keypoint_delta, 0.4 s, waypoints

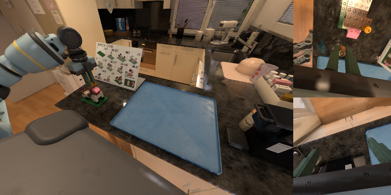R 353 218 -40, 0 100 0, -87 0 50, 110. L -294 294 432, 1 100 0, 43 0 90, 14. Base. Head 30 43. Camera 1387, 0 68 73, 100 0 0

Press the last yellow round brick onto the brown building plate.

L457522521495500496501500508 B500500500
